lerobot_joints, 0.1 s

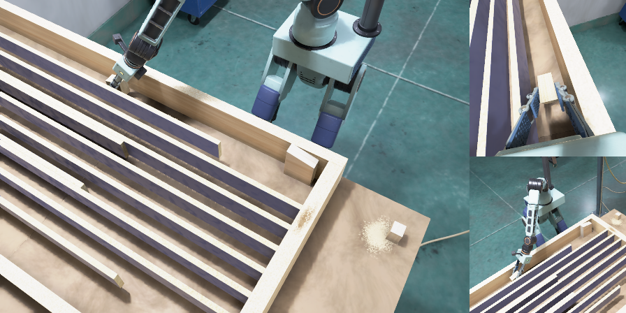R joints 36 51 -12 96 116 -19 107, 401 -525 95, 0 -58 -82, -100 0 0, 35. Torso joints 341. Camera 1056 359 1146, -47 -30 -83, -52 85 -2
{"j1.pos": 35.8, "j2.pos": 51.2, "j3.pos": -11.6, "j4.pos": 96.4, "j5.pos": 116.3, "j6.pos": -18.9, "j7.pos": 107.4, "grip.pos": 25, "t1.pos": 341.2}

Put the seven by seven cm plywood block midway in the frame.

{"j1.pos": 34.1, "j2.pos": 54.4, "j3.pos": -13.8, "j4.pos": 95.6, "j5.pos": 114.7, "j6.pos": -16.7, "j7.pos": 111.0, "grip.pos": 16, "t1.pos": 341.3}
